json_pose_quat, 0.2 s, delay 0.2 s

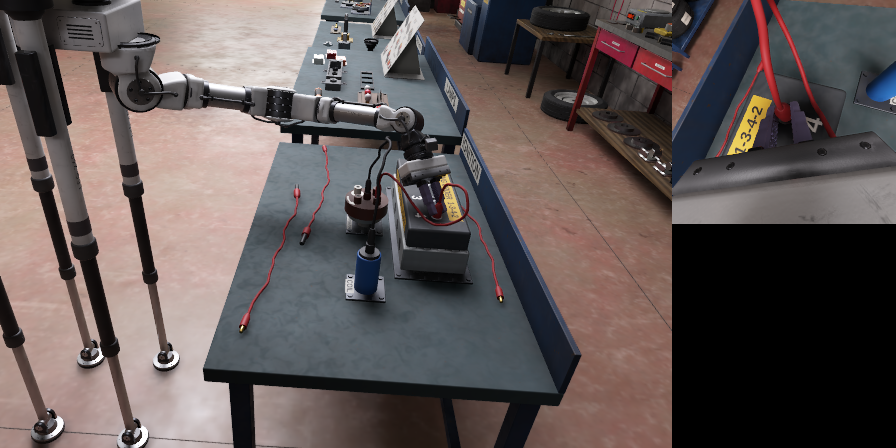R 967 -129 920, 36 -61 -71, -87 -50 0, 18. Base. Camera 732 -1163 1502, 0 85 -53, 100 4 6
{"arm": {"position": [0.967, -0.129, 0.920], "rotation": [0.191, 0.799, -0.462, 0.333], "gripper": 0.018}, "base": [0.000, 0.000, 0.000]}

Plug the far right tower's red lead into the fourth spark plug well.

{"arm": {"position": [0.967, -0.129, 0.921], "rotation": [0.190, 0.799, -0.462, 0.335], "gripper": 0.033}}
